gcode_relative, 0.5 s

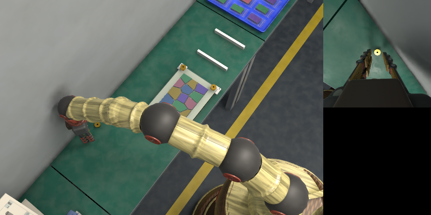R 776 -13 58, -1 0 -100, 63 -78 0, 37. Base. Camera 261 308 1520, 18 -34 -92, -92 -40 -3

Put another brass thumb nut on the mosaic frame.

G91 G1 X0.6 Y-0.3 Z-30.9
